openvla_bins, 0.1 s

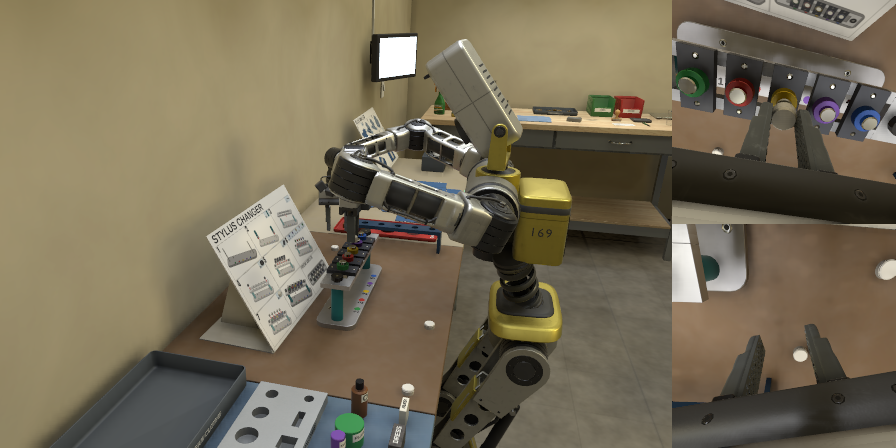R 4 7 1683, 0 95 31, -100 -1 2, 41. L 44 30 1444, -1 94 35, 27 -33 90, 24. Base. Camera 707, 0 -94 -35

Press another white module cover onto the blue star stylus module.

126 130 147 128 128 128 96 128 128 128 128 128 128 0 128 128 128
